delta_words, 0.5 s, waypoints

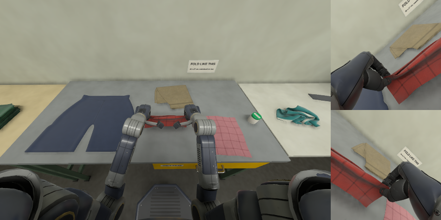R 126 530 401, 0 94 35, -10 -34 93, 1, tips 15 35 125, 20 51 126, 4 51 126, -12 47 121, -28 49 109. L -100 529 400, 0 94 35, -8 35 -93, 0, tips 14 -37 124, 17 -51 126, 4 -51 126, -13 -47 122, -28 -49 110. Base. Head 0 50. Camera 1492, 0 77 64, 100 0 0

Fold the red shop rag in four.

R right 2 down 23 near 27 tipaway 9 close 1t502522492i499487495m501493496r500500500l500500500 L right 1 down 25 near 29 tipaway 9t504478492i502515494m500507496r500500500l500500500
